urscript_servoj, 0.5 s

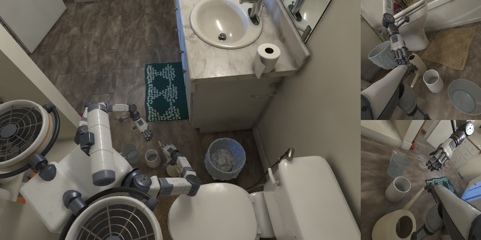R joints 47 35 -98 83 83 -21 -45, 353 -35 244, 5 3 -100, 15 99 4, 96, tips 15 -32 111, 21 124 112, 4 124 113, -12 125 110, -29 119 90. L joints 45 52 -82 72 -64 60 91, 332 210 282, -21 1 -98, 4 100 0, 96, tips 14 27 114, 21 -121 114, 4 -122 115, -13 -122 112, -28 -118 91. Torso joints 148. Camera 33 -455 1645, 36 33 -87, 64 -77 -3
servoj([0.8245, 0.6156, -1.7118, 1.4532, 1.4543, -0.3617, -0.7781]) # right
rq_move(0) # right
set_thumb([0.015, -0.032, 0.111]) # right
set_index([0.021, 0.124, 0.112]) # right
set_middle([0.004, 0.124, 0.113]) # right
set_ring([-0.012, 0.125, 0.110]) # right
set_little([-0.029, 0.119, 0.090]) # right
servoj([0.7892, 0.9003, -1.4354, 1.2592, -1.1119, 1.0423, 1.5874]) # left
rq_move(0) # left
set_thumb([0.014, 0.027, 0.114]) # left
set_index([0.021, -0.121, 0.114]) # left
set_middle([0.004, -0.122, 0.115]) # left
set_ring([-0.013, -0.122, 0.112]) # left
set_little([-0.028, -0.118, 0.091]) # left
set_torso([0.148])

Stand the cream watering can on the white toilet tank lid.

servoj([0.4975, 0.6328, -1.3976, 1.6536, 0.3998, -0.5700, 0.0155]) # right
set_thumb([0.015, -0.029, 0.113]) # right
set_index([0.021, 0.121, 0.114]) # right
set_middle([0.005, 0.122, 0.115]) # right
set_ring([-0.012, 0.123, 0.111]) # right
set_little([-0.028, 0.119, 0.091]) # right
set_thumb([0.015, 0.027, 0.114]) # left
set_index([0.022, -0.121, 0.114]) # left
set_little([-0.028, -0.118, 0.092]) # left
